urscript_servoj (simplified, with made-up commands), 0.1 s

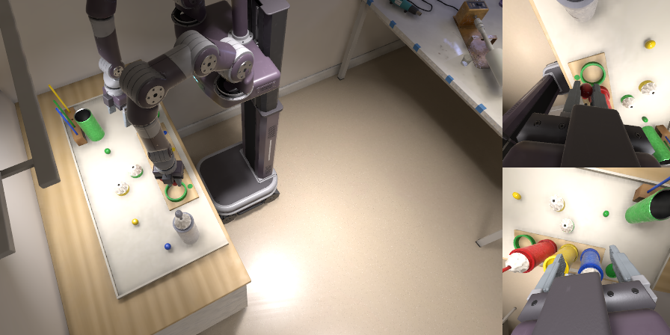R joints -22 40 22 105 2 -3 -2, 444 -34 1054, 25 10 -96, 37 -93 0, 85. L joints 17 49 24 107 57 0 -12, 361 283 984, -1 -1 -100, 89 -46 -1, 23. Torso joints 939. Base. Camera 362 883 2101, -22 -42 -88, -89 46 0
right: servoj([-0.3853, 0.7032, 0.3815, 1.8380, 0.0311, -0.0514, -0.0273])
right: rq_move(24)
left: servoj([0.3047, 0.8556, 0.4182, 1.8742, 0.9950, 0.0029, -0.2014])
left: rq_move(192)
set_torso([0.939])
set_base([0.000, 0.000, 0.0000])

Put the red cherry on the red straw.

right: servoj([-0.3179, 0.7262, 0.3660, 1.7882, 0.0268, 0.0047, -0.0287])
right: rq_move(0)
left: servoj([0.2420, 0.8660, 0.2546, 2.0278, 0.9916, -0.0060, -0.2050])
left: rq_move(208)
